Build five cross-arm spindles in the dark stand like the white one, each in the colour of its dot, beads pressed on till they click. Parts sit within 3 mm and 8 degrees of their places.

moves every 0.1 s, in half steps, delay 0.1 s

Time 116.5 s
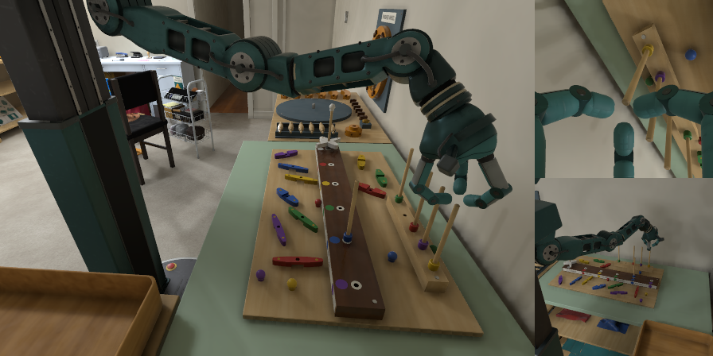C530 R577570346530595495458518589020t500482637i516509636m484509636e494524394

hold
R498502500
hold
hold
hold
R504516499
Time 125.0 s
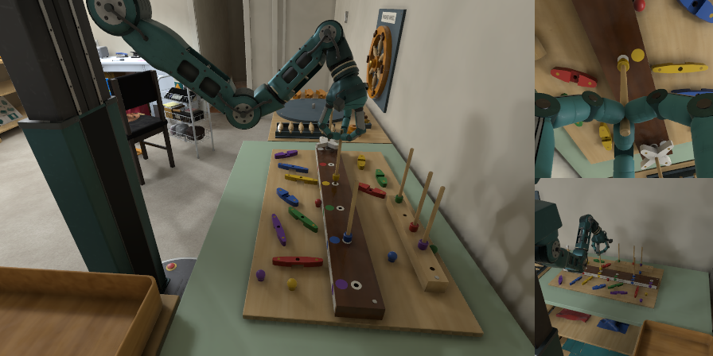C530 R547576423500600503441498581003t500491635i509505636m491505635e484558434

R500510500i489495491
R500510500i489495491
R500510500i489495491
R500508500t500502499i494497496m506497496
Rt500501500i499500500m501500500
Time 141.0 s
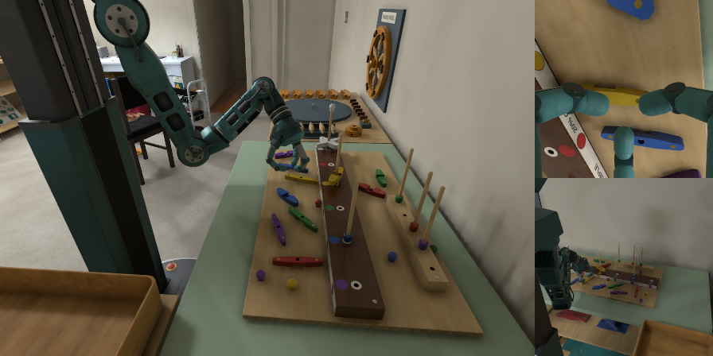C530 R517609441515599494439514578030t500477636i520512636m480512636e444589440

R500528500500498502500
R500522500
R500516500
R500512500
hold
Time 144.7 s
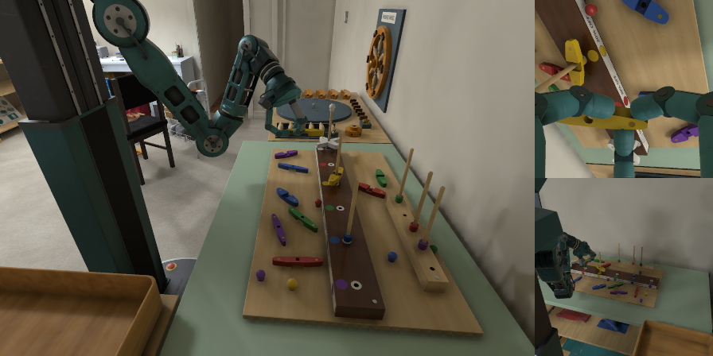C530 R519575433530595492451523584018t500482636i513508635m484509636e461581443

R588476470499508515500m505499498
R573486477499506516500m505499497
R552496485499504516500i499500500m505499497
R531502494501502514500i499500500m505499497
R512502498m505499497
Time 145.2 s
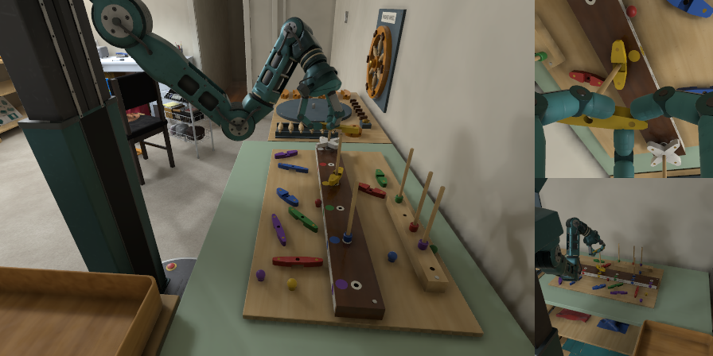C530 R538570426517598490454517587018t500482636i513508635m484509636e479568441

Ri498500499m505499497
Ri498500499m505499497
Ri498500499m505499497
Ri498500499m505499497
Ri498500499m505499497
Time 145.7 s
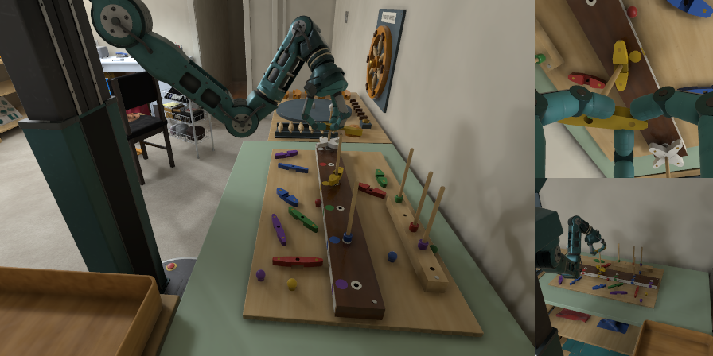C530 R539570426514598490454516588018t500482636i513508636m484509636e481566441

Ri498500499m505499497
R500500502i498500500m505499498
Ri498500500m505499498
Ri498500500m505499498
Ri498500499m505499497
R500502500i498500499m505499497
R500506498i498500499m505499497
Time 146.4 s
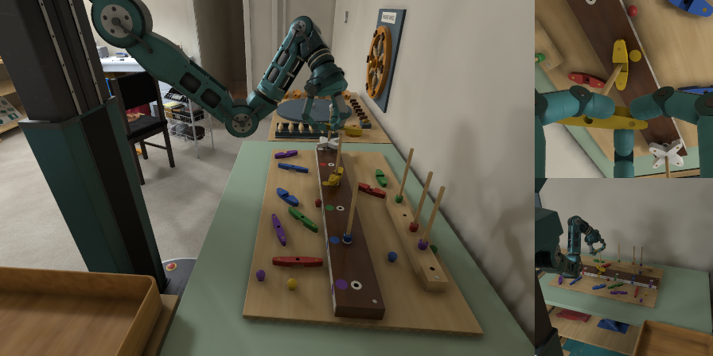C530 R539570426514598490454516588018t500482636i513508636m484509636e481567441

R500510498498500500500i498500499m505499497
R502512498i498500499m505499497
R502512500i498500499m505499497
R502510500i498500499m505499498
R500510500i498500499m505499498
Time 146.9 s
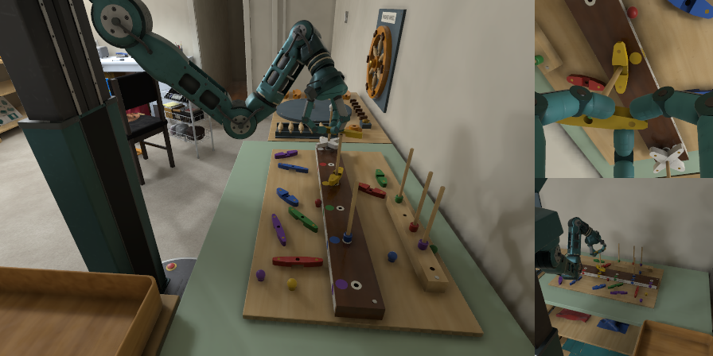C530 R540572426514598489454516587018t500482636i513508636m484509636e480568441

R500512500i498500499m505499498
R500512500i498501499m505499497
R500508500i498501499m505499497
Ri498501499m505499497
Ri498501499m505499497
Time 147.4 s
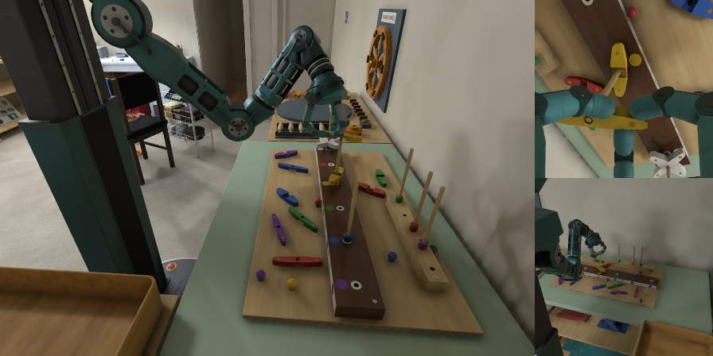C530 R540575426514598489454516587018t500482636i513508636m484509636e478569441

Ri498501499m505499497
Ri498501499m505499498
Ri498501499m505499498
Ri498501499m505499498
R498498498i498501499m505499497
Ri498501499m505499497
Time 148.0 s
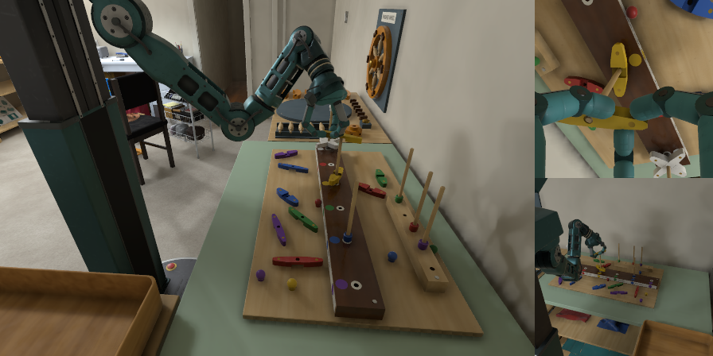C530 R540575426514598489454516587018t500482636i513508636m484509636e478569441

Ri498501499m505499497
Ri498501499m505499497
Ri498501499m505499497
R500508502i498501500m505499498
R500526502498502498500i498501500m505499498
R500542502i498501500m505499498
R500548502i498501499m505499497
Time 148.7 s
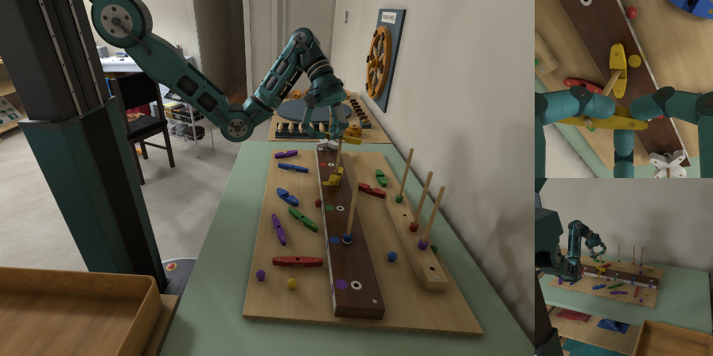C530 R540577426515598488455517588018t500482636i513508636m484509636e477570441

R500548500i498501499m505499497
R500550500i498501499m505499497
R500550500i498501499m505499498
R500550500i498501499m505499498
R500548500i498501499m505499498
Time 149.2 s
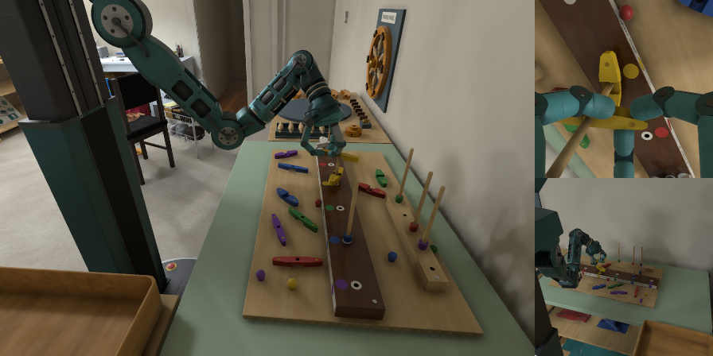C530 R540590426515598488455518588018t500482636i513508636m484509636e471576440

R500540500500500498500i498501499m505499497
R500532500i498501499m505499497
R500522500i498501499m505499497
R500514500i498501499m505499498
Ri498500499m505499498
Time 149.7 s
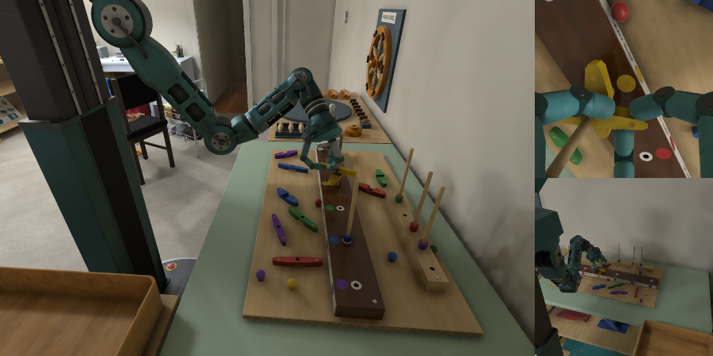C530 R540600426515598488455518588018t500482636i513508635m484509636e466579439

Ri498500500m505499498
Ri498500500m505499498
Ri498501499m505499497
R500502500i498501499m505499498
R500504500i498501499m505499498
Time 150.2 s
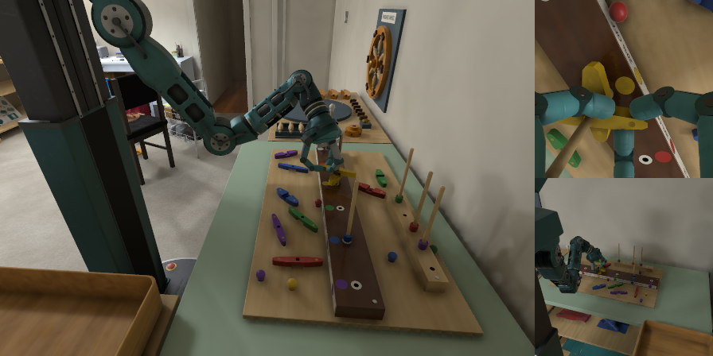C530 R540601426515598488455518588018t500482636i513508636m484509636e466579439

R500508500i498501499m505499498
R500510500i498501499m505499497
R500510500i498501499m505499497
R500506500i498501499m505499497
R500504500i498501499m505499498
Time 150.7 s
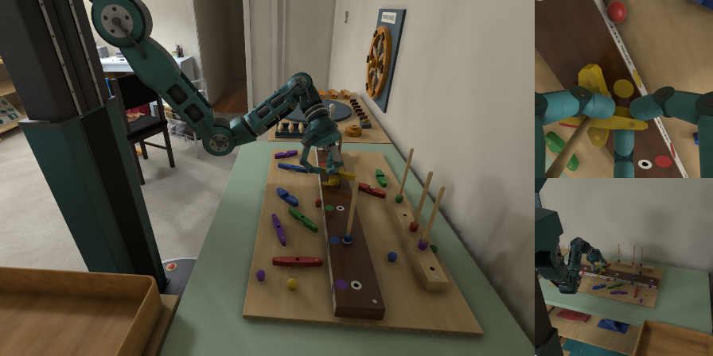C530 R540603426515598488455518588018t500482636i513508635m484509636e465579439

R500504500i498500499m505499498
R500504500t500501500i499500500m503499499
Rt500501500m501500500
Rt500499500i501500500m499500500
Rt500498500i502501500m498501500
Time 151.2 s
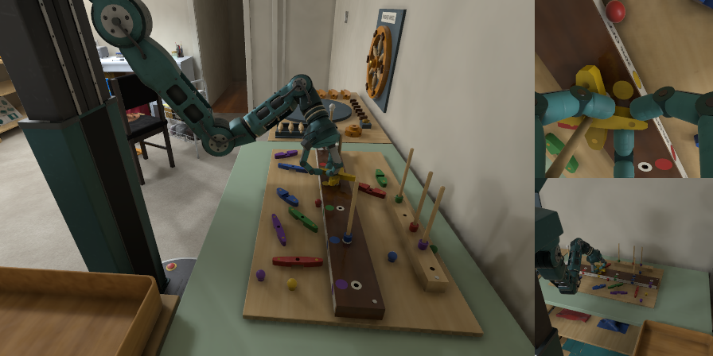C530 R540603426515598488455518588018t500482636i513508636m483510636e465580439

Rt500497500i503502500
Rt500496500i503502500m498501499
Rt500495500i503502500m498501500
hold
Rt500497500
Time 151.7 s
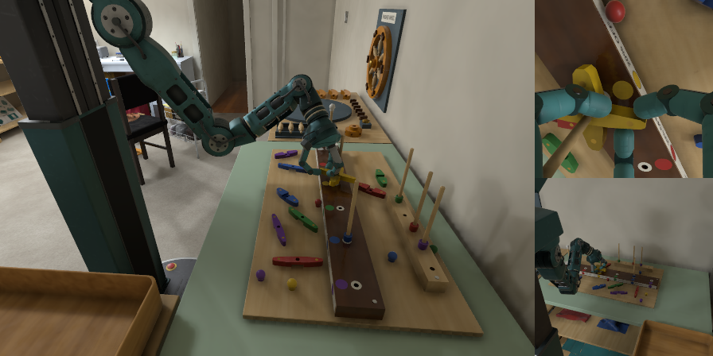C530 R540603426515598488455518588025t500478636i516509636m481511636e465580439

hold
R500494500
R500484500
R500480500t500501501i502501500
R500486500
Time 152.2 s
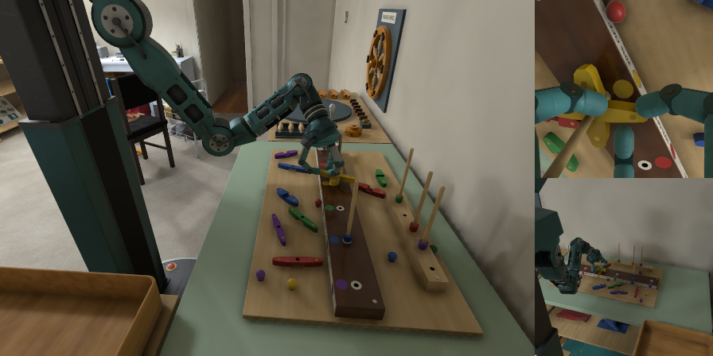C530 R540602426515598488455518588028t500476636i518510636m480511636e465579439

Ri502501501
hold
hold
R489492496498496502500t500495500i505503500m495503500
R478486492499488504500
R463496489500478508500
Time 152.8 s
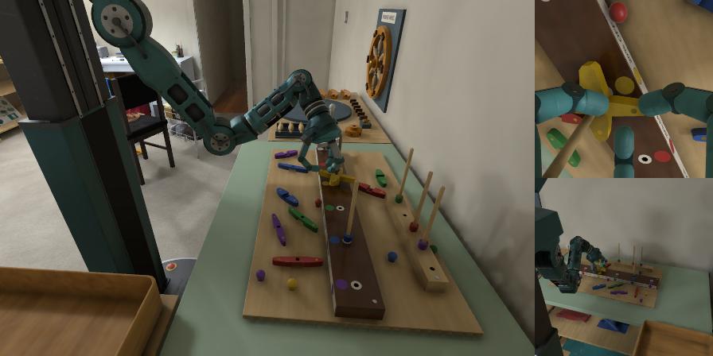C530 R539600426515598487454518587031t500476637i520512637m480512636e466579439

R454512487500470510500
R452522485500464510500
R456522487502464510500
R459520488502464510500
R457520489502464510500
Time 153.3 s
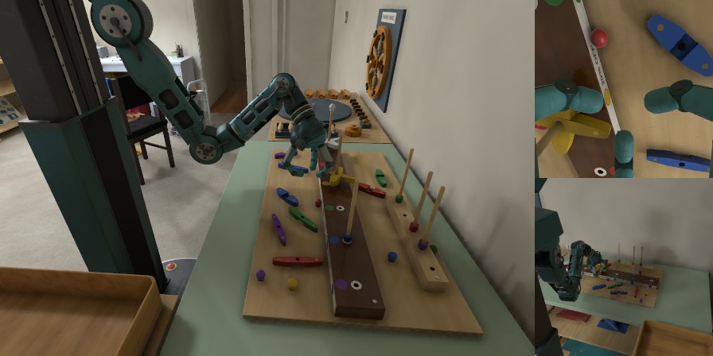C530 R528602423510599491432514572040t500471636i524514636m475514636e456585435

R454522487502464510500
R452524487504464509500
R454524487504468507500
R459520488503476505500
R474512493501488504500
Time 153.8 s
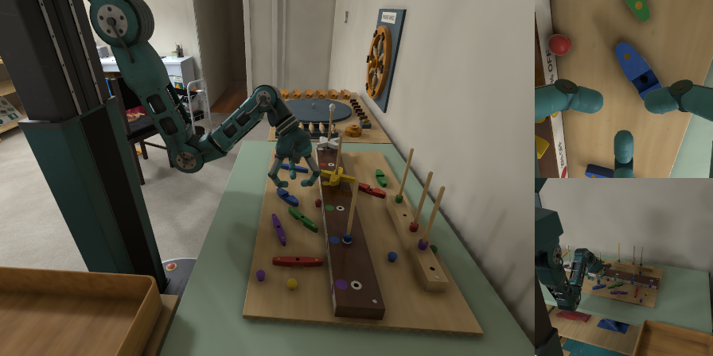C530 R516608419504600495412506547040t500471636i524514636m475514636e444589431

R491504498500496502500
hold
hold
R500518500
R500532498
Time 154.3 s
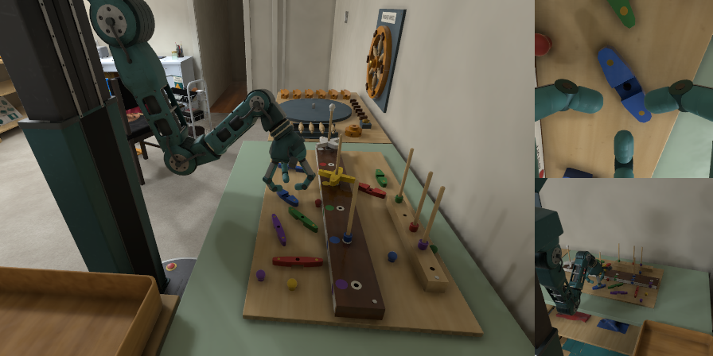C530 R513610419503600496409504542040t500472636i524514636m475514636e441590431

R498534498
R498526500
R500518500
R500512500
R500506500
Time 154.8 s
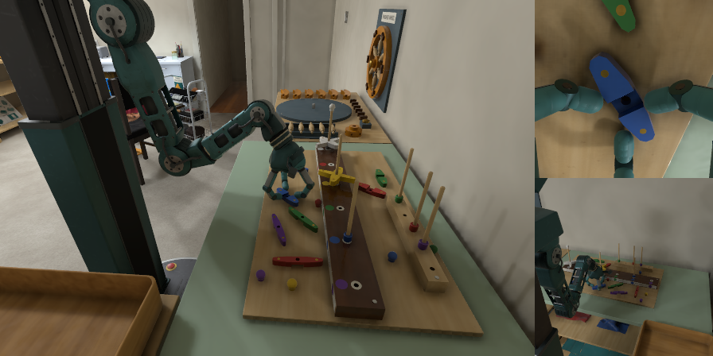C530 R513617419503600496409504542040t500472636i524514636m475514636e437591431

R500502500500502502500
hold
R500500500500500500500t500504500i498499500m502499500
Rt500506500i496498500m504498500
hold
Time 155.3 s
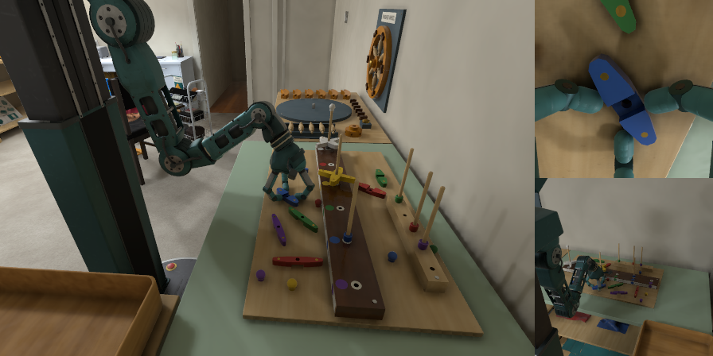C530 R513617418502600496409503542039t500472637i524514636m476514636e437591431

Rt500501500i498499500m502499500
Rt500500499i498499499m502499499
Ri497498498m503499498
Rt500502499i496498498m504498498
R500494500
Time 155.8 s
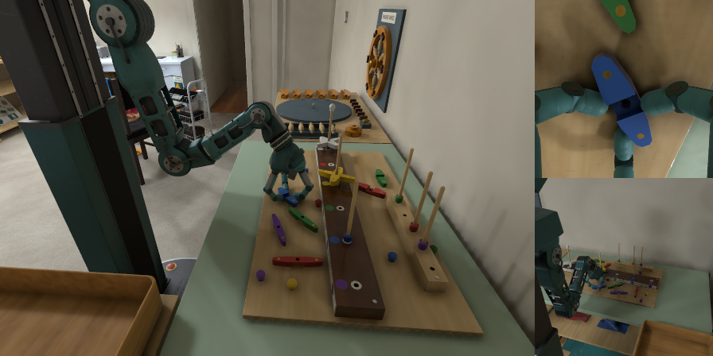C530 R513617418502600496409504542032t500476636i522513636m479512636e437591431

R500488500
R500480500m502499499
R500476500
R500470500
R502470500
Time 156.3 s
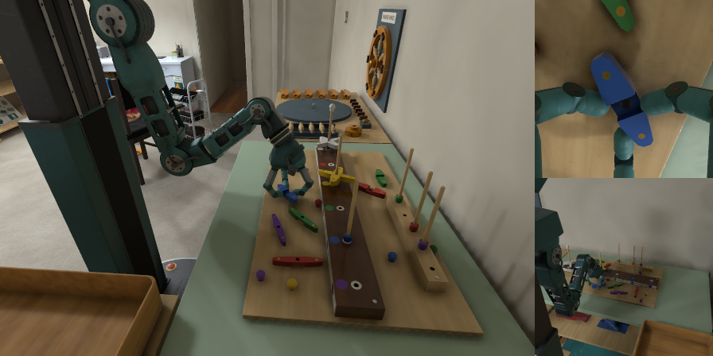C530 R513614418502600496409504542031t500477636i521512636m480512636e438590431

R502480500
hold
Rt500501499
hold
R500496500
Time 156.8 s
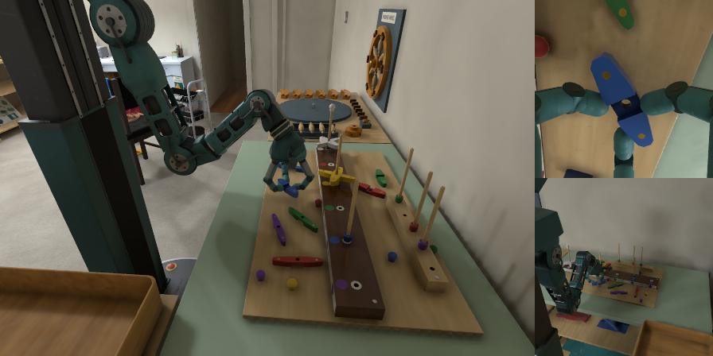C530 R513610418502600496409504542031t500477636i521512636m480512636e441590431

R500472500500504500500
R504442497500510500500
R509416486500518500500
R515406474500526500500
R522410461500534500500
